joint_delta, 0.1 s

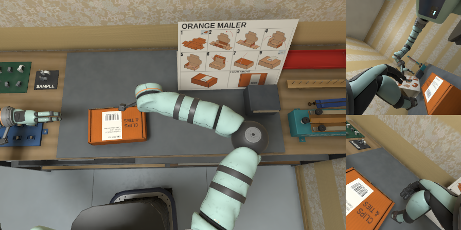R joints 86 57 -75 105 93 -78 97, 521 -106 969, -23 20 -95, 97 1 -23, 40, tips 12 13 104, 18 65 106, 4 66 105. L joints 33 41 -3 91 146 -96 -43, 479 186 997, 12 -67 -74, 8 74 -66, 48, tips 13 -9 105, 18 -69 105, 3 -70 105. Torso joints 248. Base. Camera 222 -198 1808, 28 -2 -96, -9 -100 0

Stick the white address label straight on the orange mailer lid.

R440630550571535583436499t500501500i500500500m500500500 L504505500492507494501499t500499499i500500500m500500500 B500500500
